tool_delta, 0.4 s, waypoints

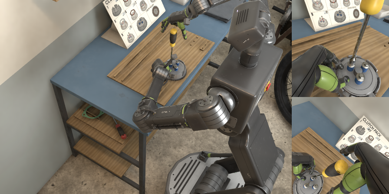R 150 1160 1333, -1 100 1, -88 -1 47, 96, tips 15 -12 123, 23 104 125, 6 106 125, -10 40 67, -22 39 62. L 129 1377 1306, 52 76 40, 61 1 -80, 10, tips 19 -29 124, 17 -63 125, 7 -44 73, -10 -41 65, -21 -39 59. Base. Camera 1434, 1 78 63, 100 -1 0

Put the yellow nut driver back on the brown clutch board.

R500501500500500500494t500511501i500492500m500492500r500500499l500501498 L490502507499498498503t497502500i499497501m500500500r500500499l500500500 B500500500
